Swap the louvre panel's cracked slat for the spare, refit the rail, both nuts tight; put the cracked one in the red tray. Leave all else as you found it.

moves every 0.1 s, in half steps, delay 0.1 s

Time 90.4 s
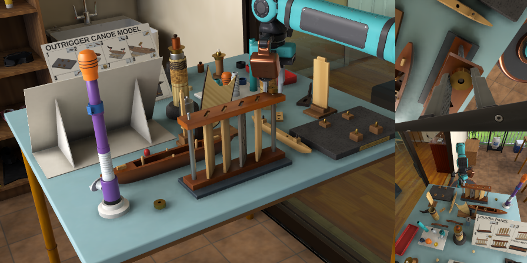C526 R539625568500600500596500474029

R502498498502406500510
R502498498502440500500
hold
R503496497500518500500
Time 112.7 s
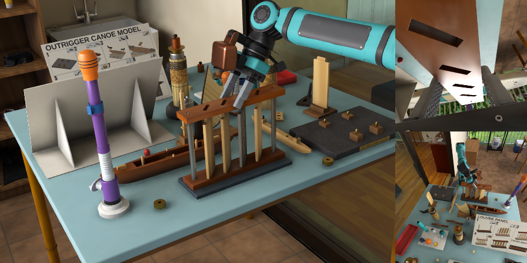C526 R508624551450582473548500412055

R502444496
R499450486
R492464464
R480492428
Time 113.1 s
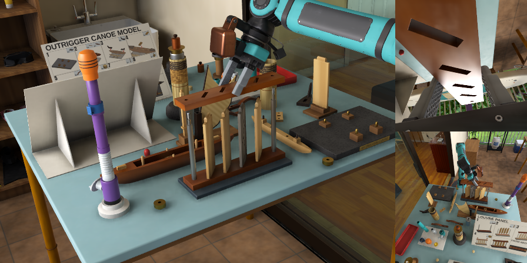C526 R507615549450582473548500412055

R468518392499502502500
R460538369
R455546364501502503500
R447554370
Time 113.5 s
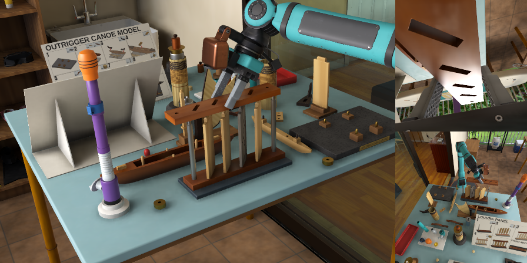C526 R500620529450582474547500412055

R438562377499502502500
R425572393
R416580406499502502500
R403586425500502500500
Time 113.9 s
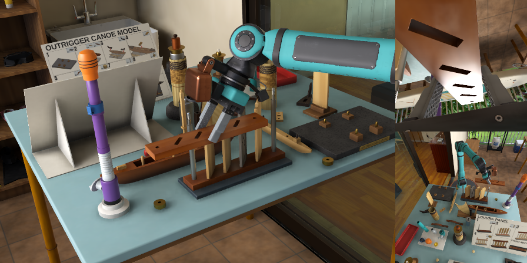C526 R490631512449582474546500411055

R397590438500502500500
R393592450
R391596458499502502500
R390596460499504502500
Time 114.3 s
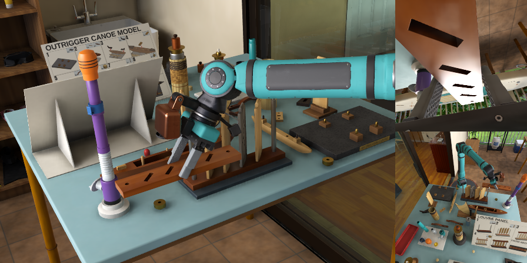C526 R469649500449582475545500411055

R394598462
R417600470
R445600480
R476582491
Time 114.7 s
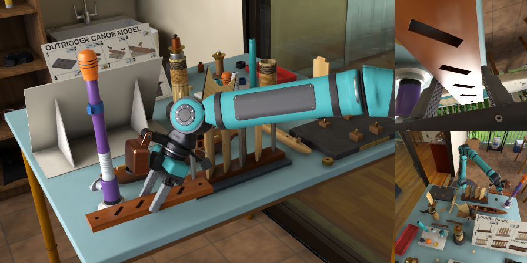C526 R453667495449582475543500410055

R493560497
R501538498
R503522499
hold
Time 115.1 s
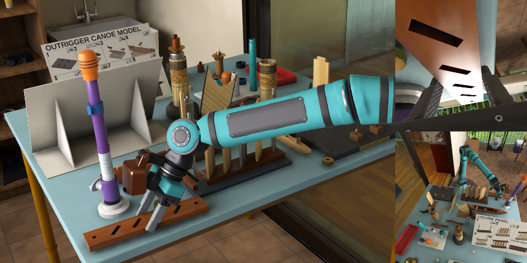C526 R452676495448582475543500410055

hold
hold
R501498498500500500519
hold
hold
